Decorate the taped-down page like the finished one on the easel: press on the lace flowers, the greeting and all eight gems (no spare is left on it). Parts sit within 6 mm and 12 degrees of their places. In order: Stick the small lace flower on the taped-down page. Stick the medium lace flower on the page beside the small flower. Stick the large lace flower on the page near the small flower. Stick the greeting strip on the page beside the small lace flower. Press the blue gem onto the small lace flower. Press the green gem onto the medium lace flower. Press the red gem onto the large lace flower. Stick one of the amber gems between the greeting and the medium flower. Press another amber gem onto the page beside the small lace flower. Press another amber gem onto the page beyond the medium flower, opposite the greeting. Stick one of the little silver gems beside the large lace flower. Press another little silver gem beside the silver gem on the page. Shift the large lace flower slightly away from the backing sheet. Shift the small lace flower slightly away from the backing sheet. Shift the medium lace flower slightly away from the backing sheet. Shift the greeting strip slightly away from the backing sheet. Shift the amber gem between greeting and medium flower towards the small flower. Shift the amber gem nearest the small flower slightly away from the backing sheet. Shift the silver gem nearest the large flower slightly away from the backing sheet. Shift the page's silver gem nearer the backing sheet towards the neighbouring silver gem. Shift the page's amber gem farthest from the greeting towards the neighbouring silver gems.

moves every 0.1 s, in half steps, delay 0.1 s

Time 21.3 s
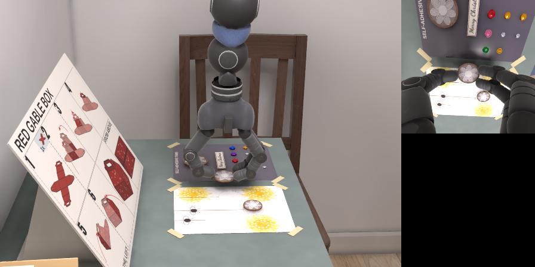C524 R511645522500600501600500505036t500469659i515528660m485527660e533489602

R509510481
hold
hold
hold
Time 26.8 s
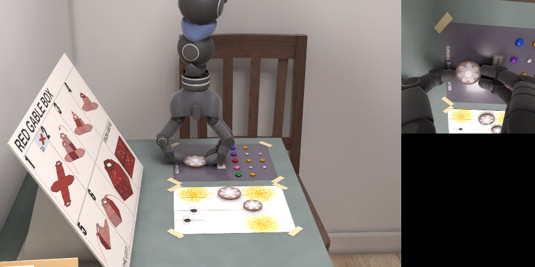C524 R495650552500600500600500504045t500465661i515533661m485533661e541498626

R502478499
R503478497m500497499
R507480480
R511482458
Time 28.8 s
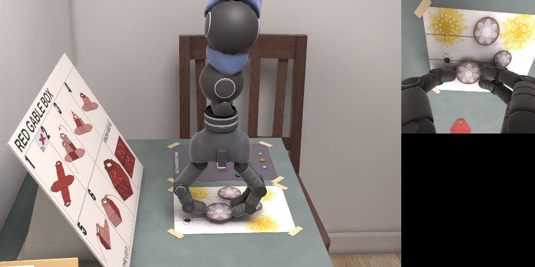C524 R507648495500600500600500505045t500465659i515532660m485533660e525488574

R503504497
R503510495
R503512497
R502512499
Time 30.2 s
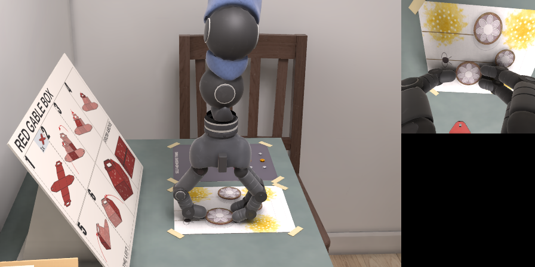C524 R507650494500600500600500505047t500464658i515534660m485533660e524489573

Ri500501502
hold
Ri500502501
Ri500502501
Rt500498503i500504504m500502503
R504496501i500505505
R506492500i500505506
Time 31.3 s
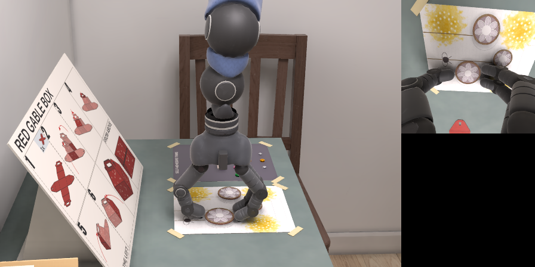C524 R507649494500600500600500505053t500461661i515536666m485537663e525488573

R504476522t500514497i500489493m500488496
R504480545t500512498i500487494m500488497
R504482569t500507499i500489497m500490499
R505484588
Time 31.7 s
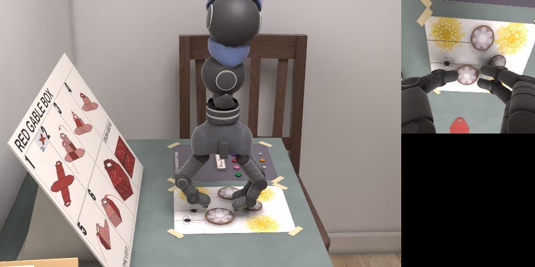C524 R507645499500600500600500505035t500472659i515531661m485528660e527486580

R506486594i500494500m500496500
R504488594t500503500i500500499m500500499
R504492592t500505499i500499499m500499499
R504498592t500502500i500497500m500499500
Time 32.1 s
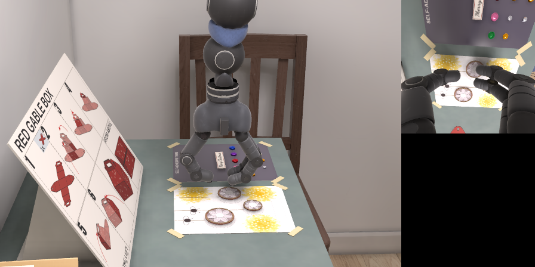C524 R508643519500600499600500505027t500474658i515524660m485522660e533488601

R506502592t500499500i500498500
R503506588t500500501
R504508584t500501500e532538582
R505510579t500503499i500498499m500498499e531518562
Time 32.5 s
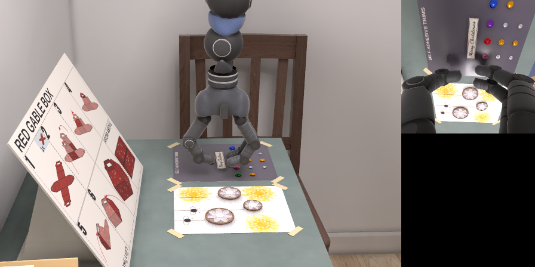C524 R509644538500600499600500505024t500476658i515522660m485522660e540494622

R504514563t500500499i500499500m500499500e521502534
R503514541t500502500i500498500m500498500
R504510522t500500501i500500501m500500501
hold
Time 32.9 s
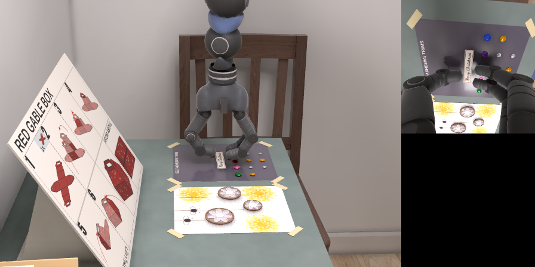C524 R509647552500600499600500505021t500477658i515521660m485520660e546496632

Rm500501500
hold
hold
R502502499
R502508499
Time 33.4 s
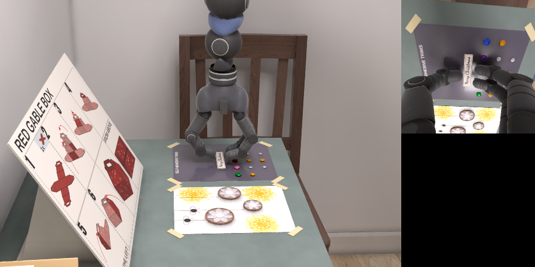C524 R510648553500600500600500504021t500478659i515521660m485521660e546496632

R502510499500498500500
R502506499
R502502499
R502500499
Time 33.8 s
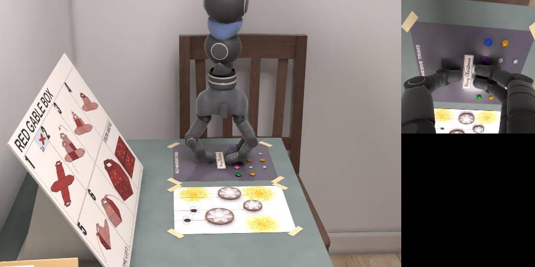C524 R509650553500600500600500505021t500478659i515521660m485521660e545498632

hold
hold
Rt500505500i500495500m500495500
hold
Rt500505500i500495500m500495500
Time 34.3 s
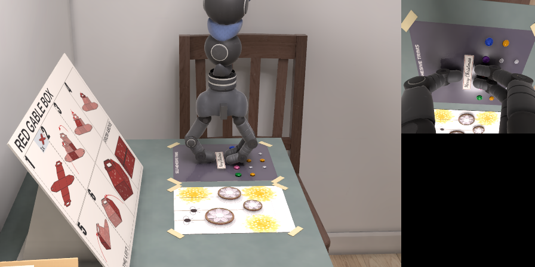C524 R509651553500600500600500505019t500478659i515521660m485520660e545498632

Rt500504500i500495500m500495500
Rt500503500i500495500m500495500
Rt500498500i500498500m500499500
Rt500500499i500498499m500499499
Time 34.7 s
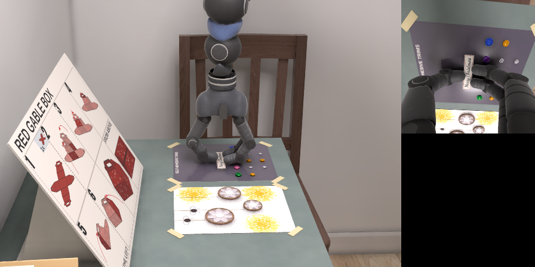C524 R509650553500600500600500505010t500483659i515515661m485515661e545498632

Rt500502498i500498498m500498498
hold
R502494499t500503499i500497499m500497499
R502488499
R502484501
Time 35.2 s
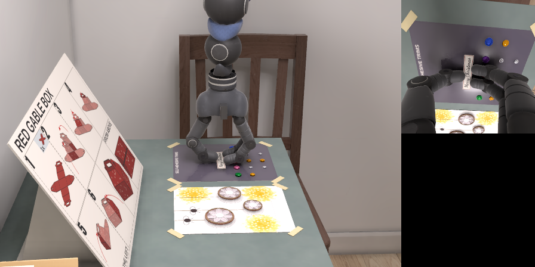C524 R509650553500600500600500505009t500483659i515515660m485515660e545498632

R502480501
R504480499
R508480492
R519482472
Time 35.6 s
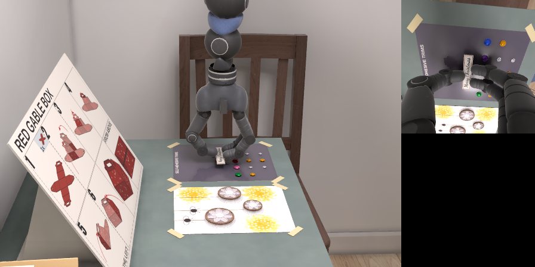C524 R509647553500600500600500505009t500482659i515514660m485514660e546496633

R532484448
R546484426e470490448
R555484411e464480429
R557486404t500504498
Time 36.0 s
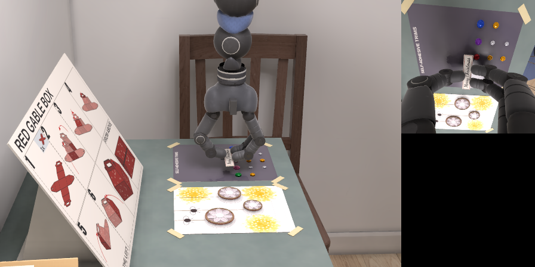C524 R515644543500600500600500505009t500482659i515514660m485514660e543494626

R557492404
R556498406
R554506409
R552510414
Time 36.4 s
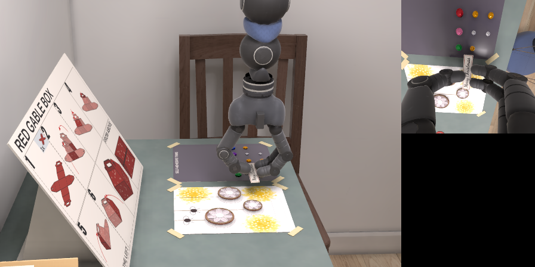C524 R527643522500600501600500505008t500483659i515514660m485514660e534487605

R543514427
R532516448
R519516470
R509508487
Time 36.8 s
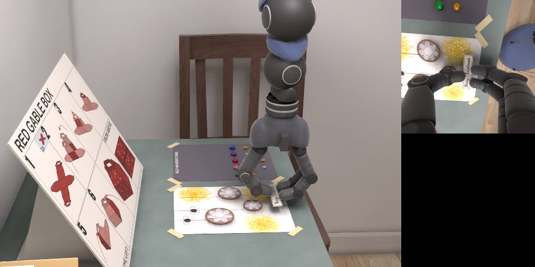C524 R535647506500600501600500505008t500483659i515514660m485514660e528485584

hold
hold
hold
R504502499
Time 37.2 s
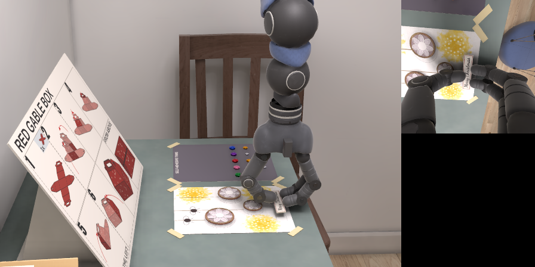C524 R536648504500600500600500505008t500483659i515514660m485514660e527486582

R504508499
R502510499
R502508499
R502504501
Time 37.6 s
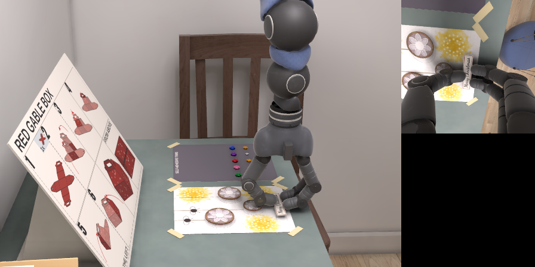C524 R536650504500600500600500505008t500484659i515514660m485514660e527487581

hold
R504500501
R504498501i500497498
Rt500501500i500499499m500499499
Rt500498500i500502499m500503499
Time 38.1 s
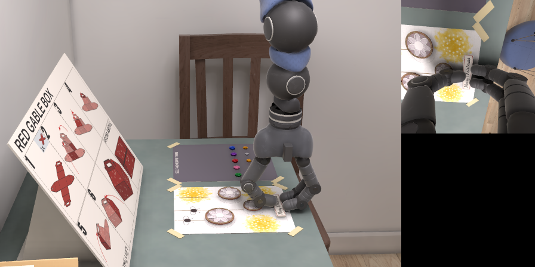C524 R536650504500600500600500505007t500484658i515514660m485514660e526488581

Rt500496501i500505500m500505500
Rt500495501i500505500m500505500
hold
Rt500496501
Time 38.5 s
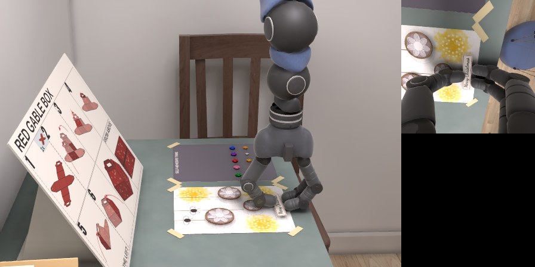C524 R537650504500600500600500505013t500481658i515518660m485518660e527488581

Rt500499500
R502496499
hold
Rt500501500
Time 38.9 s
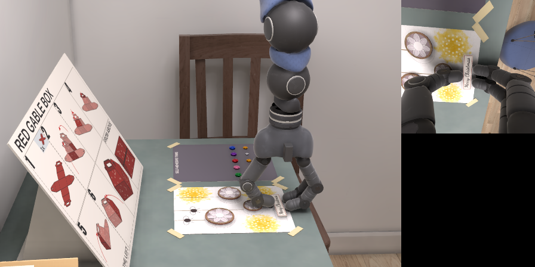C524 R537650504500600500600500505018t500479658i515519660m485519660e526488581

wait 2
R502490499
R504484501
R519486501
R532494504
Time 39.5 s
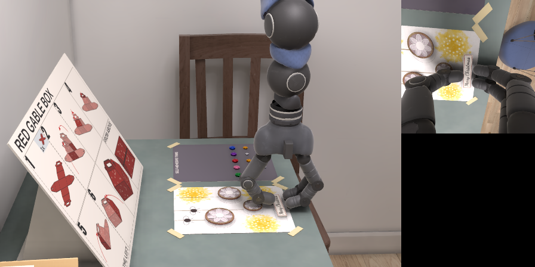C524 R537649504500600500600500505017t500480658i515519660m485519660e527487582

R525506502
R508512500
R502510499
hold
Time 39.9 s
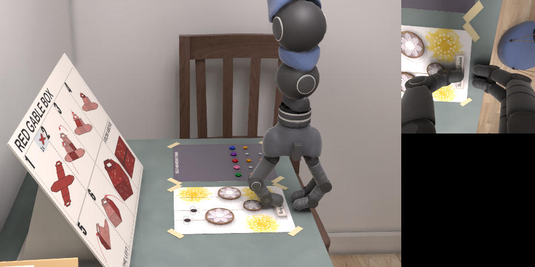C524 R541650504500600500600500505016t500480657i515519660m485519660e526487580

Rt500499502
hold
R504500501t500498502
R504490501t500498503
R502482501500502500500
R496482507500508500500t500499501
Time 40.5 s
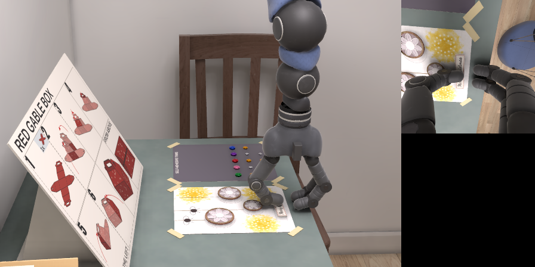C524 R541650505500600500600500505017t500479659i515519660m485519660e527487581

R489486511500516500500t500501499
R480488518500522500500
R475486521500528500500
R473486524500532500500
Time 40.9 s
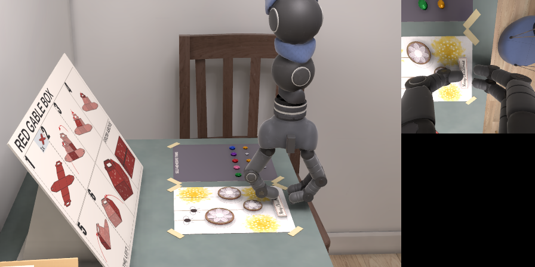C524 R538647507500600500600500495017t500479659i515519660m485519660e528486586

R473486524502532501500
R475486521502528501500
R478486518500526500500
R483490515500520500500
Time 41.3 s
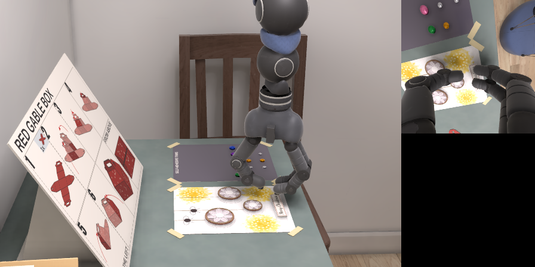C524 R532644512500600500596500473017t500479659i515519660m485519660e530487594

R489494511501512502500
R497496503501506502500
R502496499
hold
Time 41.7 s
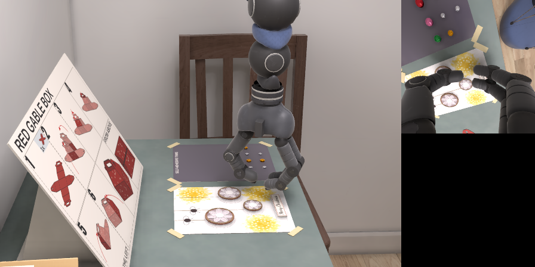C524 R529643515500600500593500462017t500479659i515519660m485519660e532488599

hold
R498498517500508500500t500499500i500501500m500501500
R493500537500516500500
R488500557500524500500
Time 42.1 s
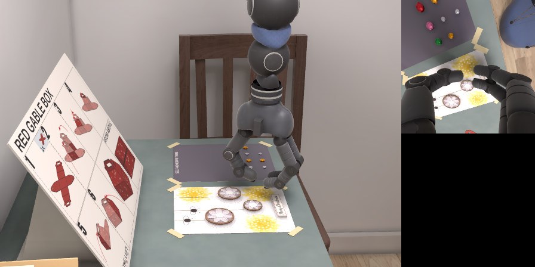C524 R528643517500600500591500458018t500479659i515519660m485519660e532488600

R483498569500532500500
R482494573502534499500
R484490571502534501500
R486490566502532501500e533546586
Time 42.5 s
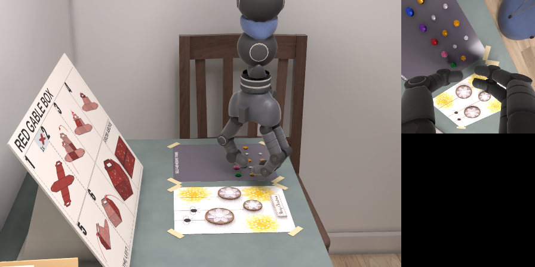C524 R524643532500600499579499439019t500478659i515520660m485520660e538495618

R487494561502528501500e532538574
R485498562502528501500e531500546
R484500564502530499500e532452518
R484500571502534499500e534436512
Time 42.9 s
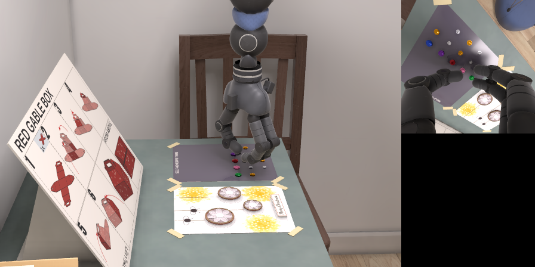C524 R521643545500600499564500423019t500478659i515520660m485520660e545500633

R483502575502534501500e533462522
R482508573501534502500e531484531
R485516568500532500500
R487518559500526500500
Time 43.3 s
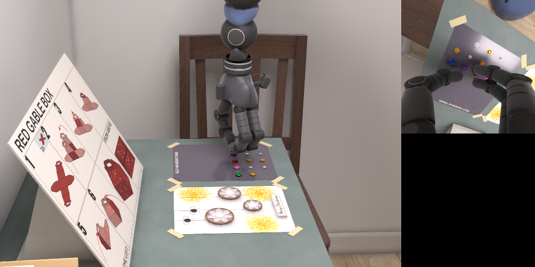C524 R517645561500600500542500409019t500478659i515520660m485520660e553490638

R492516539502518501500
R496512524502512501500
R501506510
hold
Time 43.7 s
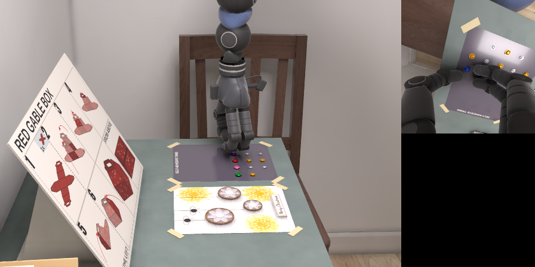C524 R515649569500600500531500405019t500478659i515520660m485520660e556490641

hold
R502502499
R500508500
R500510500
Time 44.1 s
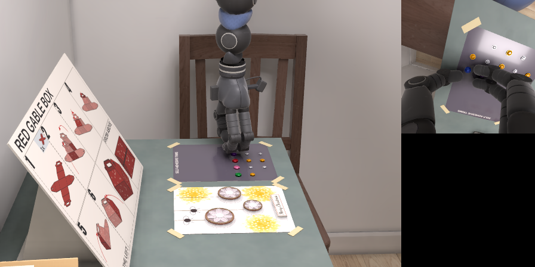C524 R515650569500600500531500405019t500478659i515520660m485520660e556491641

R500506500
R502500499
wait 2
Rt500505500i500495500m500495500
hold
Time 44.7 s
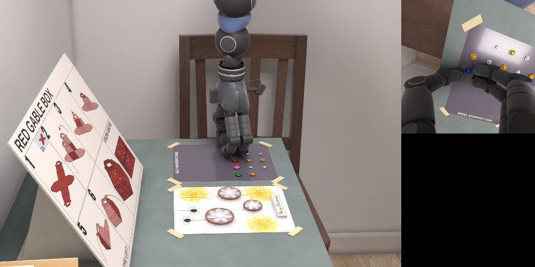C524 R515651569500600500531500405019t500479659i515520660m485520660e555493641

Rt500505500i500495500
Rt500504500i500495500m500495500
Ri500495500m500495500
Rt500503500i500495500
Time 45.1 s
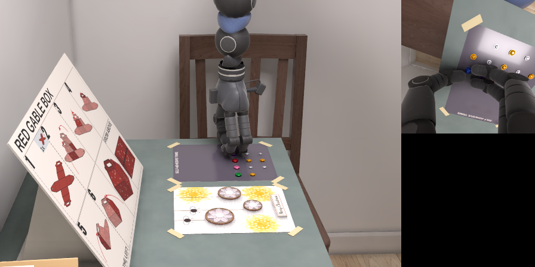C524 R515651569500600500531500405008t500484658i515514660m485515660e555493641

Rt500498500i500501500m500495500
Ri500501499m500495500
Rt500501499i500498499m500500499
Rt500504498i500496499m500500499
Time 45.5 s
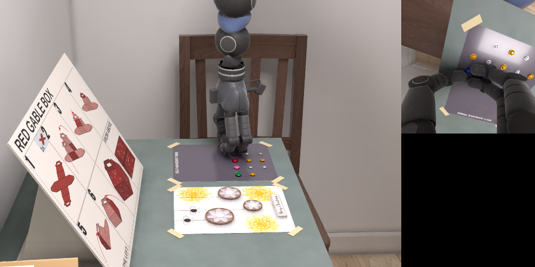C524 R515651569500600500531500405005t500484659i515514660m485509660e555493641

Rt500506498i500495499m500500499
Ri500495498
Rm500498499
Rt500505497i500494497
R504496499
R504494499
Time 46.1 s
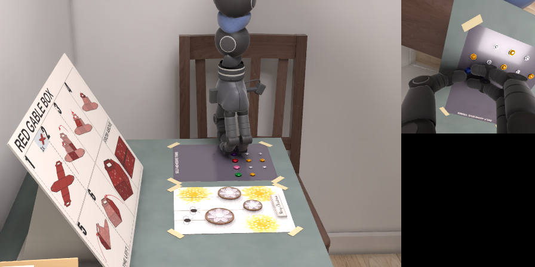C524 R515651569500600500531500405003t500485659i515514660m485507658e555492641

R502492499
R502492499
R502490499
R502488501
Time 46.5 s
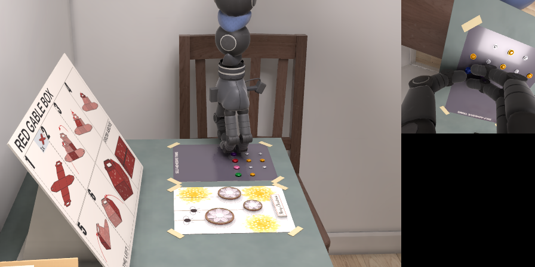C524 R515650569500600500531500405003t500485659i515514661m485507658e555492641

R502484501
R502480499
R502482499
R502488499
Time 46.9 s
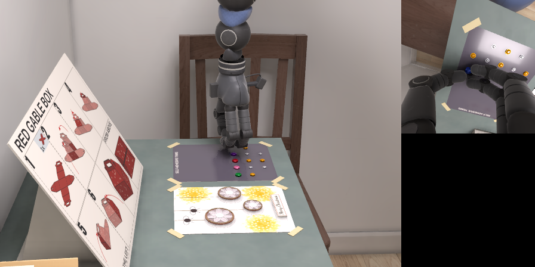C524 R515647569500600500531500405003t500485659i515514661m485507658e556489641

hold
hold
hold
R506492476t500504498
R509486448i500494498m500501501
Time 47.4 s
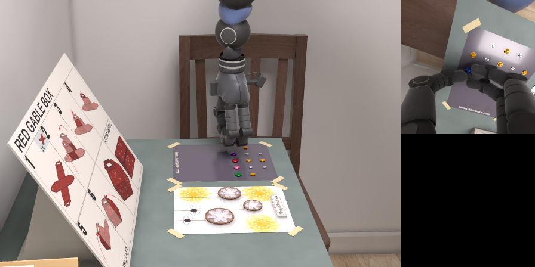C524 R515646569500600500531500405003t500485659i515514661m485507658e557488641

R511484427t500503499i500495498e469534484
R512486414t500502499m500502501e460554482
R513488416e460562484
R511490431
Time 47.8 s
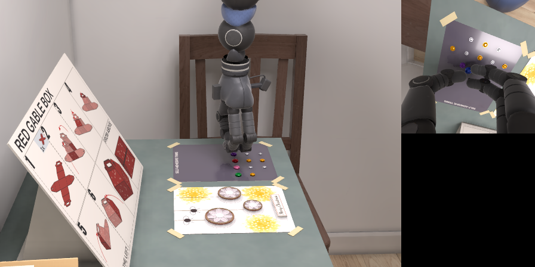C524 R516644555500600500531500405003t500485659i515514661m485508659e550496637

R509492440i500496498
R509492440e468488449
R512496435e466466428
R510496429e467464422
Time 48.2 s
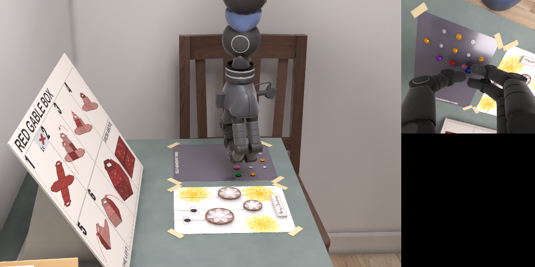C524 R518643541500600501531501405004t500485659i515514661m485509659e543498628

R510498423e466474418
R511502416
R513506410
R513508408
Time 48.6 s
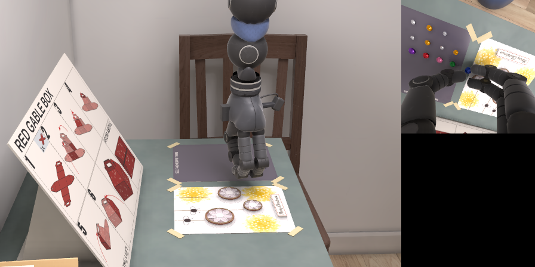C524 R520643524500600501531501405004t500485659i515514661m485509659e534490608

R512508414
R512512435
R508514459
R503512481
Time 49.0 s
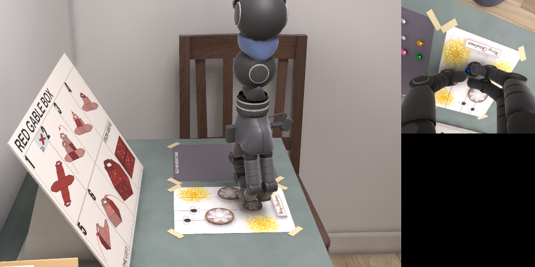C524 R522646506500600501531501405004t500485659i515514661m485509659e528487587

R501508496
R502504501
hold
hold
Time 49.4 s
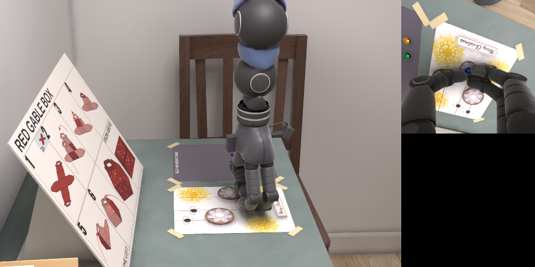C524 R522649504500600500531500405004t500485659i515514661m485509659e527489584

R502498499
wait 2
Rt500501499i500497498
Rt500501500i500499499
Rt500499500i500501500m500501500
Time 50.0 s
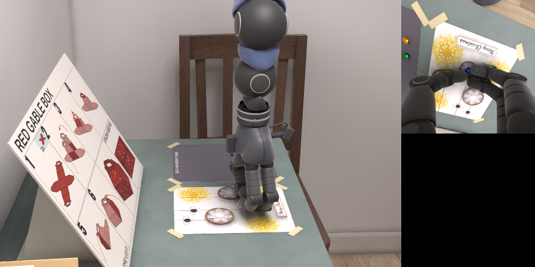C524 R522649503500600500531500405004t500485659i515514661m485509659e527489584

Rt500498500i500503500m500503500
Rt500496500i500504500m500504500
Rt500494500i500506500m500509501
Ri500504500
